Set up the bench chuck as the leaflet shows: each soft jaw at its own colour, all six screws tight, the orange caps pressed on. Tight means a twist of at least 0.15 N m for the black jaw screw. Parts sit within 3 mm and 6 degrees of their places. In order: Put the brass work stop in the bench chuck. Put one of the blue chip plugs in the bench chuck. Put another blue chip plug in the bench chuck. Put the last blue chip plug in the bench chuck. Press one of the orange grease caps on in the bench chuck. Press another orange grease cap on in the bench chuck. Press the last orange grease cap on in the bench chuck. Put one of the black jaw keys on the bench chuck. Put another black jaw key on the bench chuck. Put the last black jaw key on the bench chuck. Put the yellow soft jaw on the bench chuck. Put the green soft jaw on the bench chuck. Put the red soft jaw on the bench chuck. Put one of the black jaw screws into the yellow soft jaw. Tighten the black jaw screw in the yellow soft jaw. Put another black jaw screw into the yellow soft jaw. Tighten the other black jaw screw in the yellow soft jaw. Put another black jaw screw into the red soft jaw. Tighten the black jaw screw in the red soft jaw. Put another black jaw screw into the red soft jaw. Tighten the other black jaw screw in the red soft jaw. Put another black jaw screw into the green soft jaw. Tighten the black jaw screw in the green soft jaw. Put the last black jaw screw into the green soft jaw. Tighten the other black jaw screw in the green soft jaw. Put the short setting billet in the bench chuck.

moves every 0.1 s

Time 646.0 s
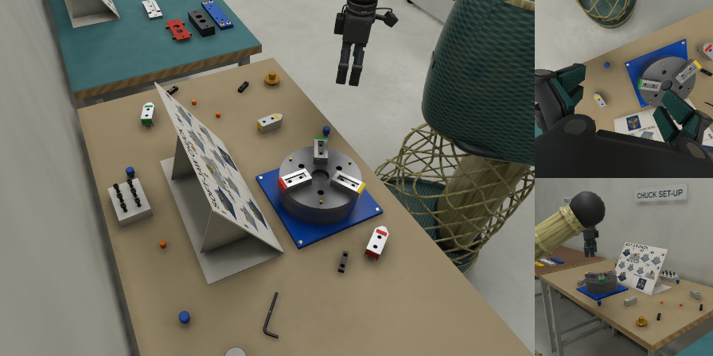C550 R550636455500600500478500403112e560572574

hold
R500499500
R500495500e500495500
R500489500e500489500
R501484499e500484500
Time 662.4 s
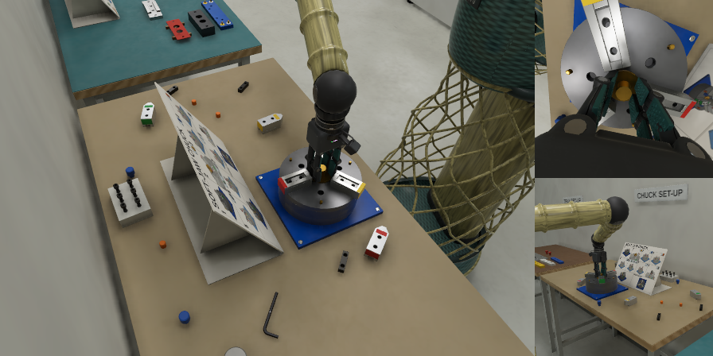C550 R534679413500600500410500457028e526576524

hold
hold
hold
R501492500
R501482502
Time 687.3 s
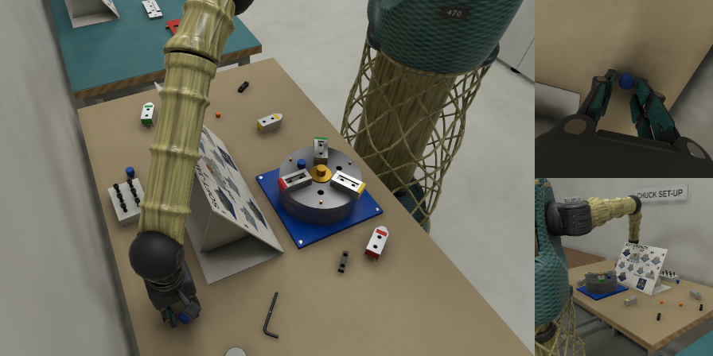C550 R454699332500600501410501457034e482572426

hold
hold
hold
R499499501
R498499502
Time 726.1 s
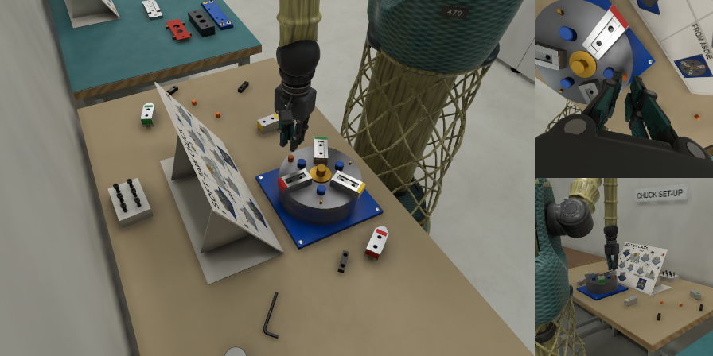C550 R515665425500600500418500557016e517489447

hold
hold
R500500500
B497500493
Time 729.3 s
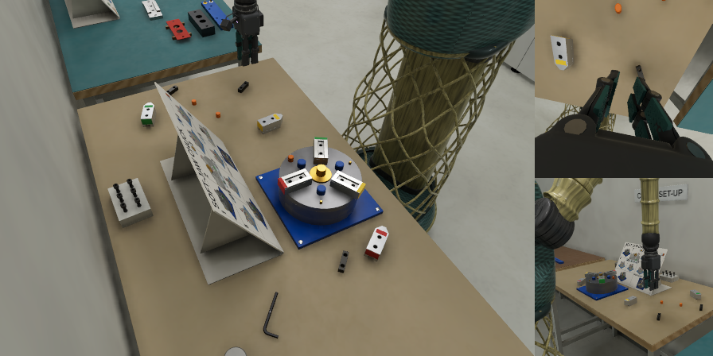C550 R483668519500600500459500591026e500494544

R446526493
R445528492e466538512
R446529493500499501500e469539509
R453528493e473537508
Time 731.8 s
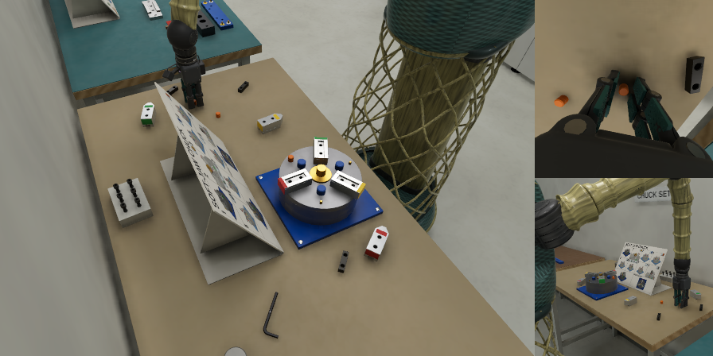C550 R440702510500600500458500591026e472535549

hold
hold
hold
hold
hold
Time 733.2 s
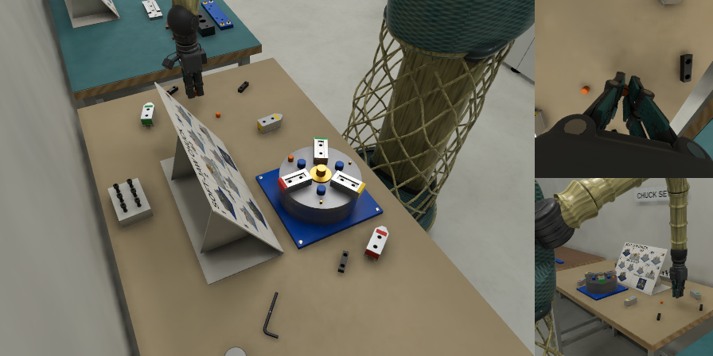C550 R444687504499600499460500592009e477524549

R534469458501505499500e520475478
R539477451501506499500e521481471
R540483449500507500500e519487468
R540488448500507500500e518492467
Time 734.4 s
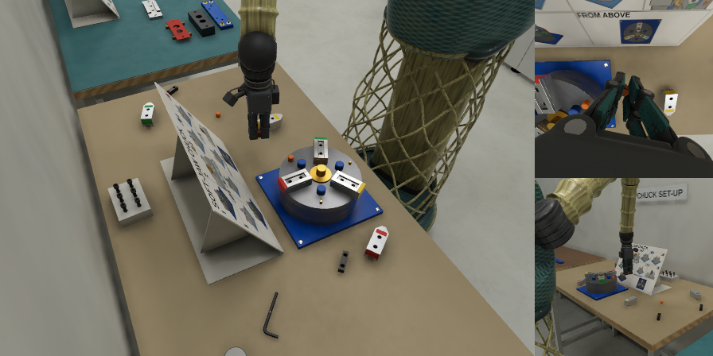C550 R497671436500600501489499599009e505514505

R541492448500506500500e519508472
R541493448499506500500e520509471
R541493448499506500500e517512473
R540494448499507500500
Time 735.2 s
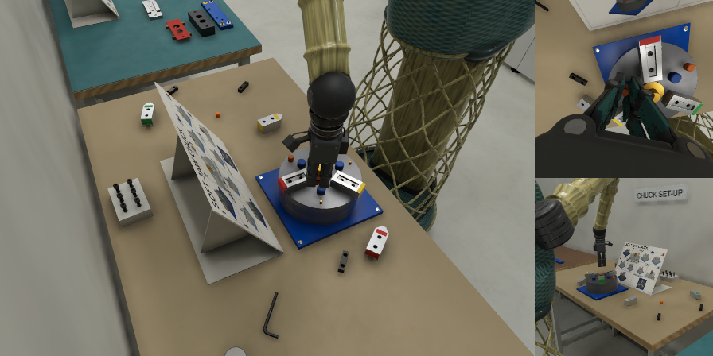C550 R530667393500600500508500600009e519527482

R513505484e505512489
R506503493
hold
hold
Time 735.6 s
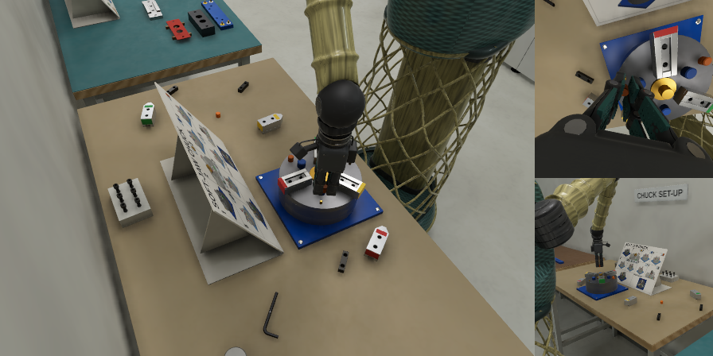C550 R532668390500600500508500600009e521530479

hold
hold
R500500500
R500503500
R500508501
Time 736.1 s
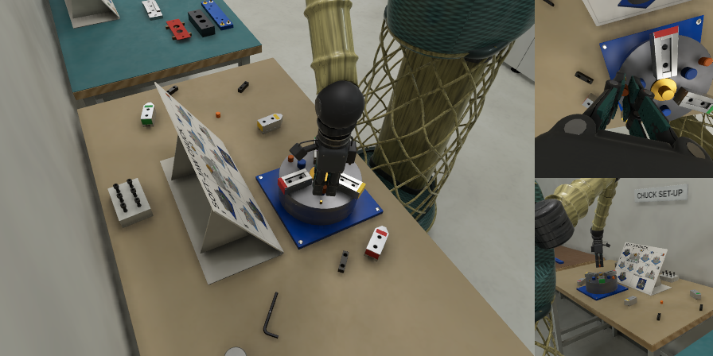C550 R532669390500600500508500600009e521530479

R500513501
R500517500
R500518500
R500518500500500500500
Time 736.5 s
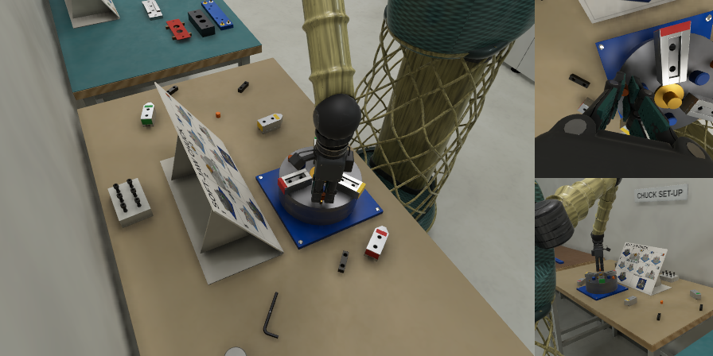C550 R532677390500600500508500600009e520535477

R500514500
R500509500e497509498
R500506501e493509501
R500505501e492509502
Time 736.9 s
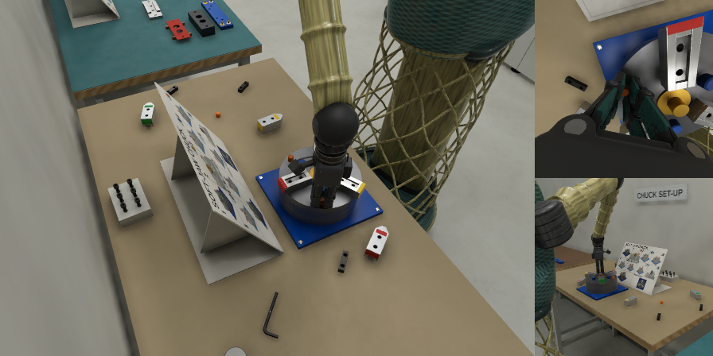C550 R532680390500600500508500600009e519539476

R500504500e494507501
R500504500
hold
hold
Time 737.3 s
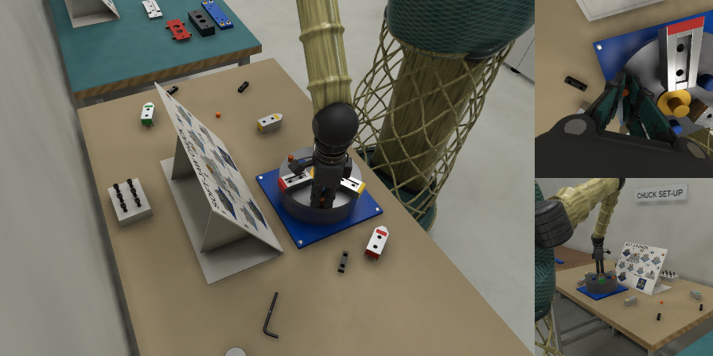C550 R532681390500600500508500600009e517540477

R500501500
R500500500
hold
R500499500
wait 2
R500499500500500500515
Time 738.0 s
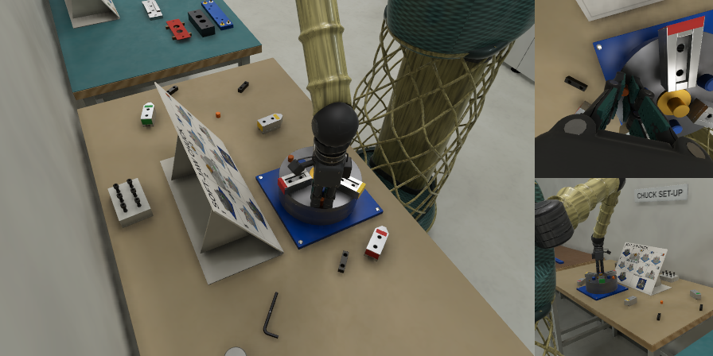C550 R532681390500600500508500600009e517540477

R500499500500500500507
hold
hold
hold
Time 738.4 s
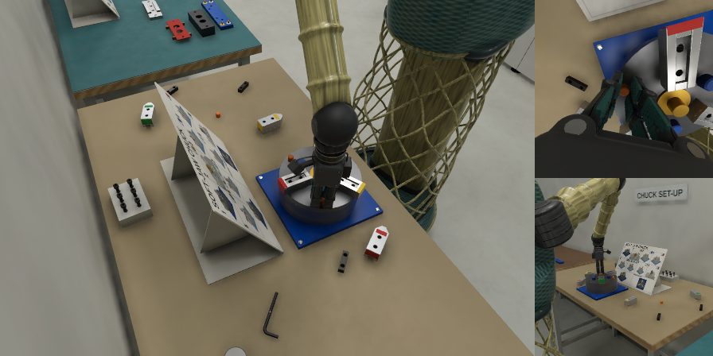C550 R532680390500600500508500600016e517540477

hold
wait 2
R500492500
R499483501
R496474507500499500500
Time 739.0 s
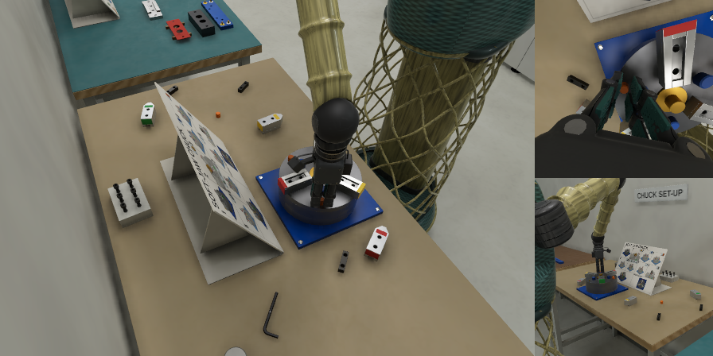C550 R531677390500600500508500600016e517538478

R491470515500496500500
R481477530501491500500
R471487545501487500500
R465496553500482500500e468484541
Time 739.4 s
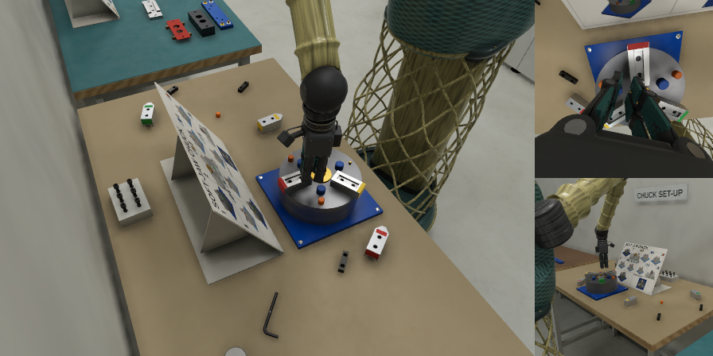C550 R524667403500600500496500600016e509528490

R463502556500478500500e466490543
R465505555500477500500e465496544
R464507555501478500500e465499546
R464509555501478500500e467502547
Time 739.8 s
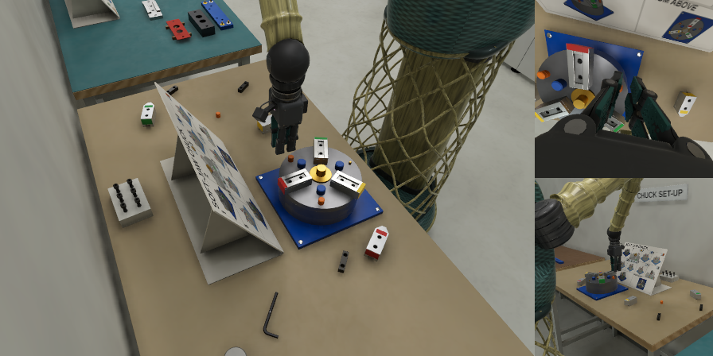C550 R508669427500600500463500593016e494525510

R464509556501477500500e469503549
R465508556501477500500e471504550
R464508555501478500500e474504551
R464508554500478500500
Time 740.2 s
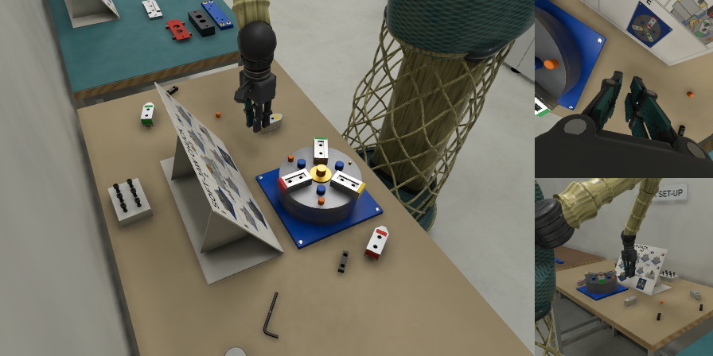C550 R492673453500600500433500574016e481526533

R464509555500477500500
R465509555501477500500
R465511555501478501500
R465513554500478501500
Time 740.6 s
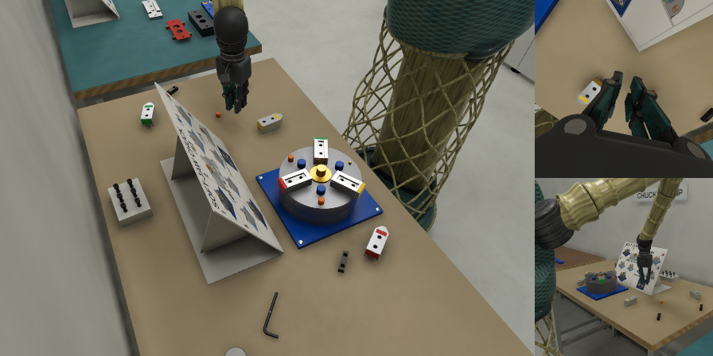C550 R476677477500600500412500547016e472531558

R466515552500478500500
R470520547501479500500
R476523538501481501500
R485522523501486501500
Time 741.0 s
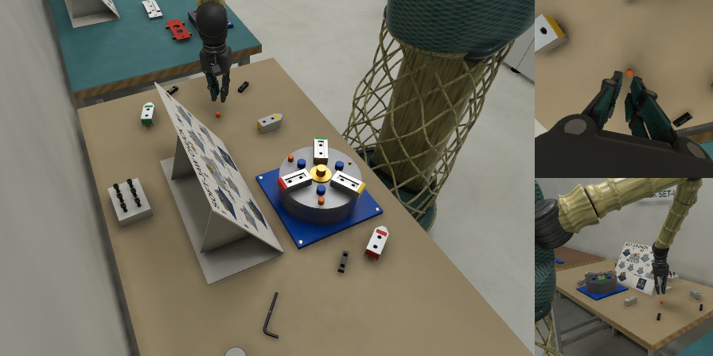C550 R463686498500600500401500517016e467539579

R493516509500491501500
R498508502
hold
hold
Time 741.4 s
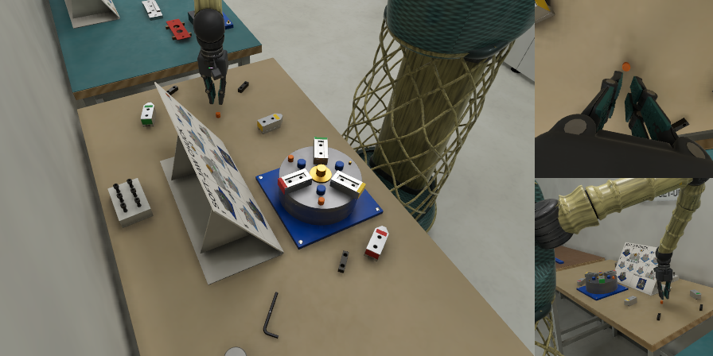C550 R461691501500600500400500509016e467542580

R501501496501500500510
R501504491
R501509486500500500500
R501513484
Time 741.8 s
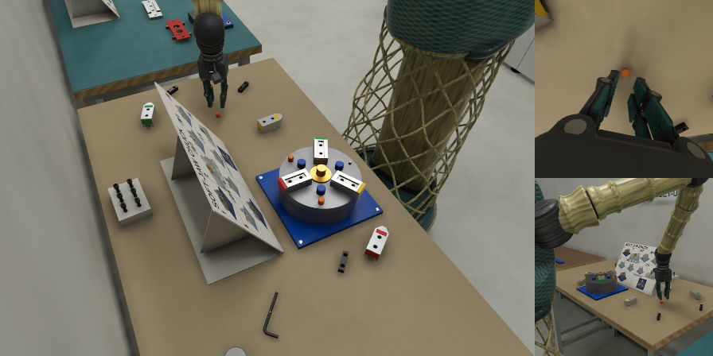C550 R461693497500600501400500508026e466543575

R501517488
R500519494
R500517498
R501511499
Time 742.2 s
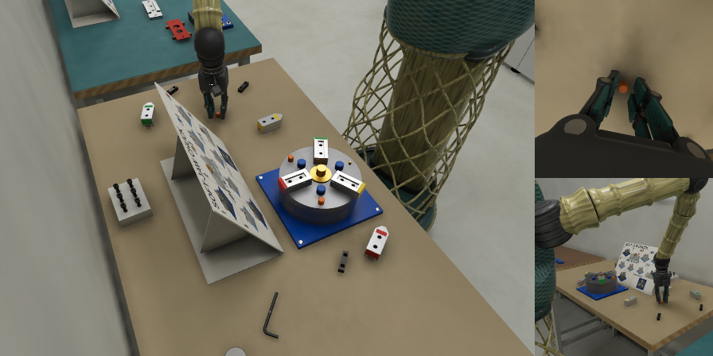C550 R461701494500600501400500509026e465549569

R501505500
hold
hold
R500499500500500500474
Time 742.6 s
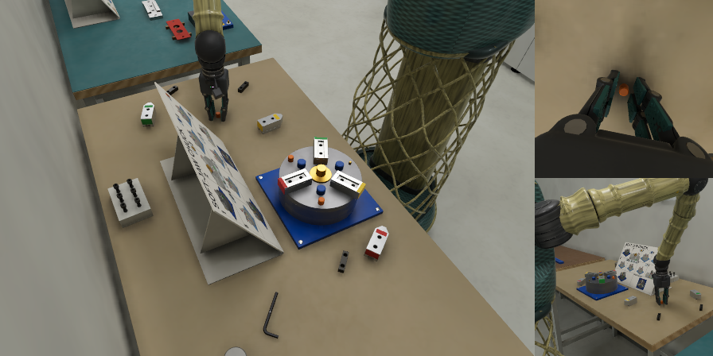C550 R461702494500600500400500508026e465550568

hold
hold
hold
hold
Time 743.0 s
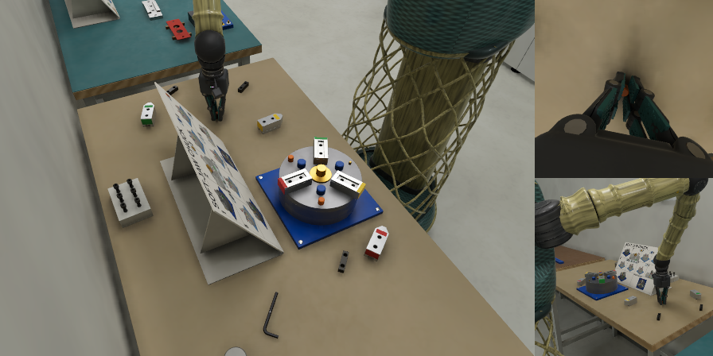C550 R461702494500600500400500508009e465550568

hold
R501492500
R502482499
R509470493500498500500e506479503
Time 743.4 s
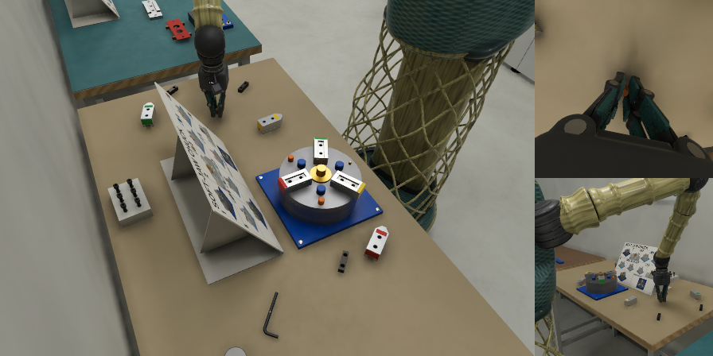C550 R462697494500600500400500508009e465547570

R518461487500496500500
R531460477501495500500
R542465468501494500500
R548473463501492500500
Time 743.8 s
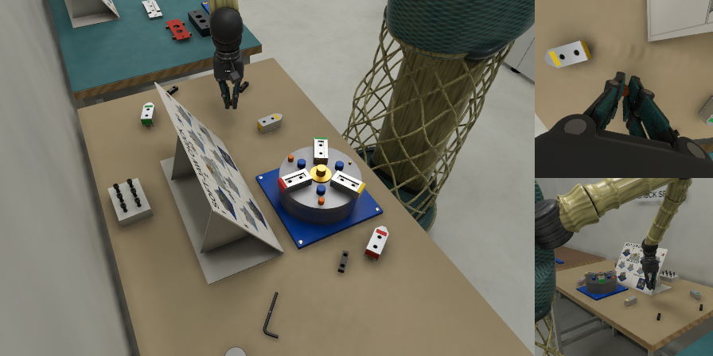C550 R476680482499600500400499499009e469535565

R550479461500492499500
R551484461500492499500
R552487461500492499500
R553488460500492499500
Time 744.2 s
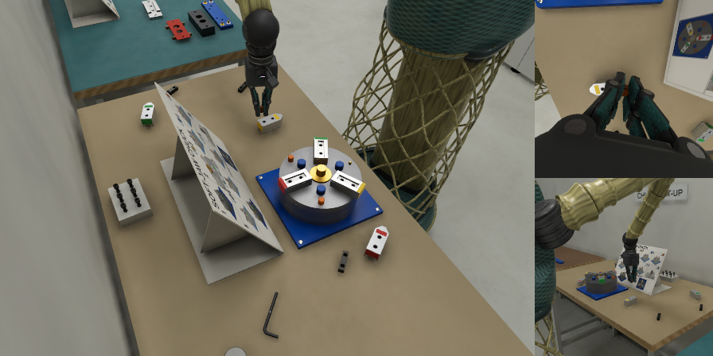C550 R499674465500600501401500487009e475530547

R552488460500492500500
R552489460499492500500
R553489460499492499500
R552489461500492499500
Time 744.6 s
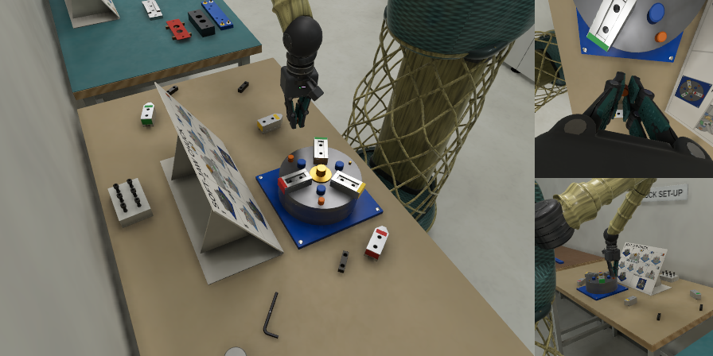C550 R522668447500600501403500475009e483527527

R552490461500492500500e525497455
R553493460499492500500e528498454
R551496460499492500500
R546502465500493499500
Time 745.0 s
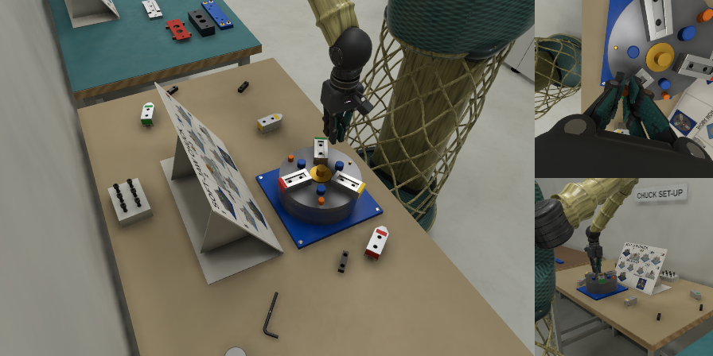C550 R544666429499600501407499463009e495527506

R538508471500494499500
R525513481499495499500
R512514491499497500500
R504509497
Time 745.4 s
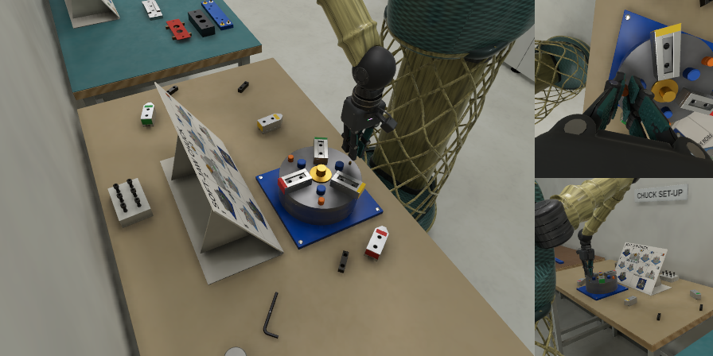C550 R554671422499600501409500458009e501533495

hold
hold
hold
hold
R500506500
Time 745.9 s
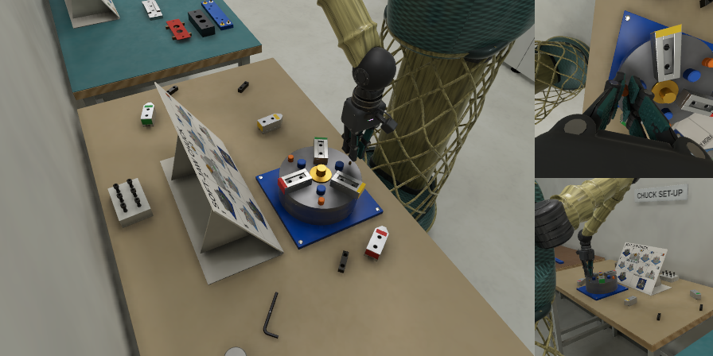C550 R554672422500600500409500458009e501533494

R499513500
R499517500
R500517500500499500500
R500513500
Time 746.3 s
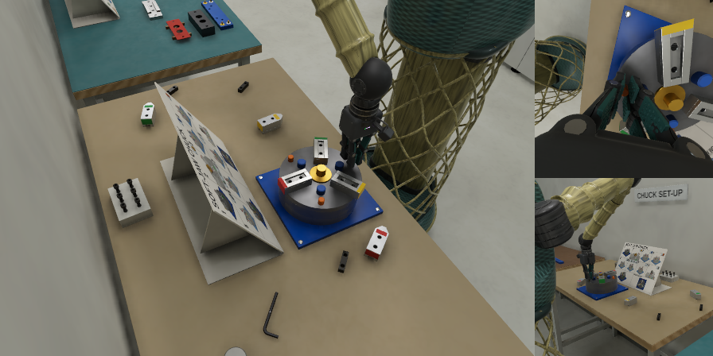C550 R553678422500600501410500457009e501538492

R500508500
R500507500
R500506500
hold
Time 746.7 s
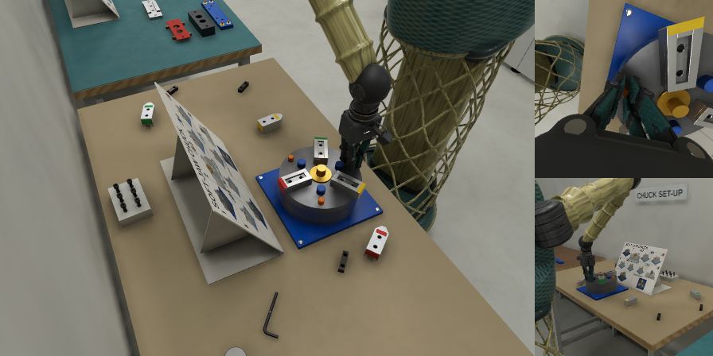C550 R554681422500600501410500457009e501540491

hold
R499501500500500500515
R499500500500500500507
R500499500
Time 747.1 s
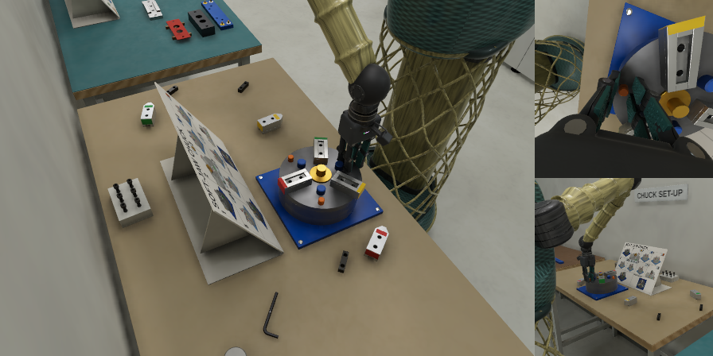C550 R553681422500600501410500457019e501540491

hold
hold
hold
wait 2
R500491500
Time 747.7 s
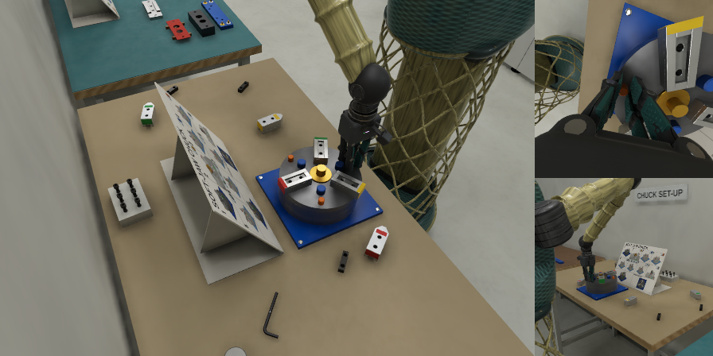C550 R553681422500600500410500457016e501540491

R500482501
R496474507500501500500e498479514
R490470517500503500500
R480477533500506500500
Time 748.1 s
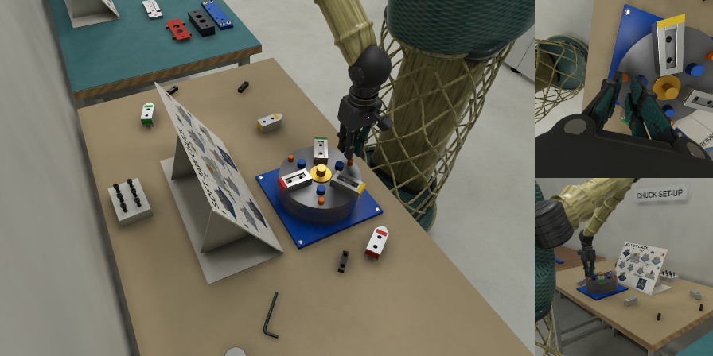C550 R551670425500600500409500459016e500531497

R470488548500508500500
R465497556500511500500
R464502557501513500500
R464506557501513500500
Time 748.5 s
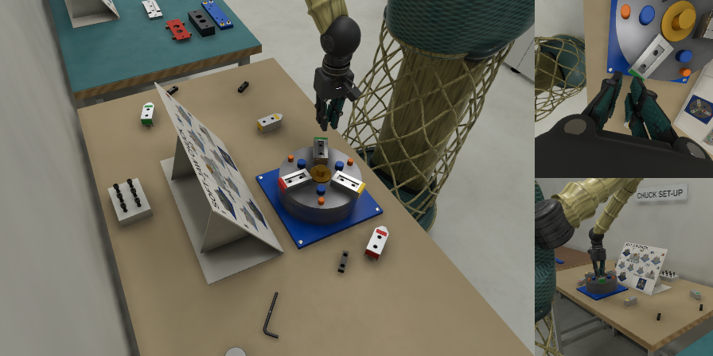C550 R537668448500600500403500474016e491523517

R464508557501513500500
R464509558501514500500e482492546
R464508558501514500500e484493548
R464508558501514500500
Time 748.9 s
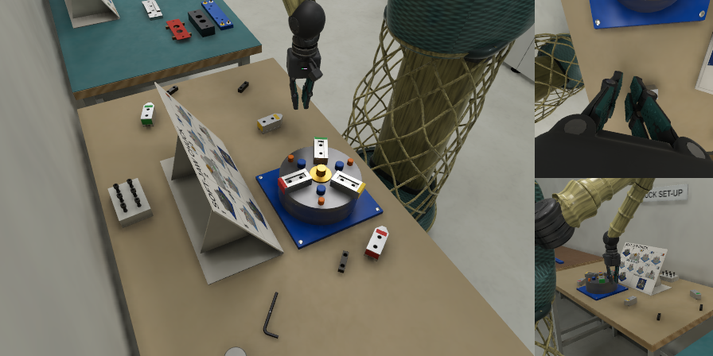C550 R521671474500600500400500494016e482520538

R464508557501514500500
R464509557501513500500
R464509557500513501500
R464509557501514501500
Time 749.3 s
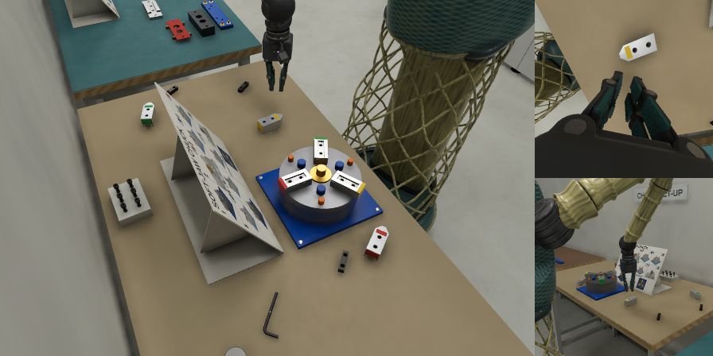C550 R506675499501600499401501515016e476520565

R465509557501514501500
R465512556501513501500
R465516555501513500500
R468520548501513500500
